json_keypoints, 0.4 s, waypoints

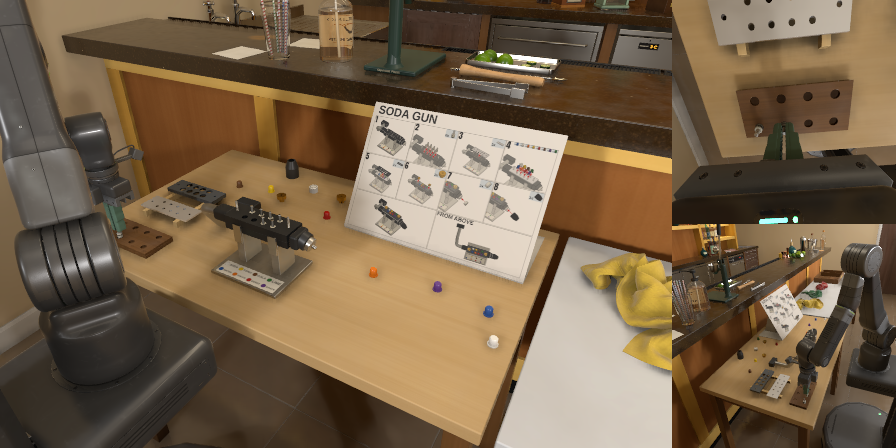R 323 311 826, 0 0 -100, -1 -100 0, 4. Base. Camera -220 -609 1416, 72 44 -54, 51 -86 -2
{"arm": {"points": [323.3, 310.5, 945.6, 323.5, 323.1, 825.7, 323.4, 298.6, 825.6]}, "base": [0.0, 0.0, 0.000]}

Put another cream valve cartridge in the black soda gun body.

{"arm": {"points": [326.9, 295.4, 1030.0, 327.2, 305.9, 910.0, 327.1, 285.5, 910.0]}, "base": [0.0, -0.1, 0.000]}
